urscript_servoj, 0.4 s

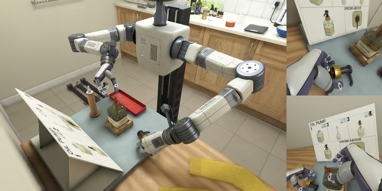R joints 87 24 -81 118 -142 62 -50, 513 125 205, 9 81 -58, 99 -12 -1, 20, tips 15 23 125, 15 71 125, 6 43 74, -10 40 66, -22 39 60. L joints -64 106 44 95 144 -44 -10, 503 325 45, -29 -61 -74, -95 26 16, 38, tips 15 -10 124, 15 -83 125, 6 -43 74, -10 -40 66, -21 -39 59. Torso joints 578. Base. Camera 866 673 678, -56 -56 -61, -70 71 -1
servoj([1.5148, 0.4247, -1.4206, 2.0536, -2.4764, 1.0827, -0.8725]) # right
rq_move(203) # right
set_thumb([0.015, 0.023, 0.125]) # right
set_index([0.015, 0.071, 0.125]) # right
set_middle([0.006, 0.043, 0.074]) # right
set_ring([-0.010, 0.040, 0.066]) # right
set_little([-0.022, 0.039, 0.060]) # right
servoj([-1.1106, 1.8426, 0.7608, 1.6598, 2.5101, -0.7613, -0.1733]) # left
rq_move(155) # left
set_thumb([0.015, -0.010, 0.124]) # left
set_index([0.015, -0.083, 0.125]) # left
set_middle([0.006, -0.043, 0.074]) # left
set_ring([-0.010, -0.040, 0.066]) # left
set_little([-0.021, -0.039, 0.059]) # left
set_torso([0.578])
set_base([0.000, 0.000, 0.0000])

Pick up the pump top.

servoj([1.5155, 0.4245, -1.4205, 2.0533, -2.4752, 1.0829, -0.8726]) # right
rq_move(204) # right
set_index([0.015, 0.071, 0.126]) # right
set_little([-0.021, 0.039, 0.060]) # right
servoj([-0.6993, 1.9291, 0.4455, 1.9539, 1.7576, -0.6223, 0.3722]) # left
set_index([0.015, -0.084, 0.125]) # left
set_little([-0.021, -0.039, 0.060]) # left
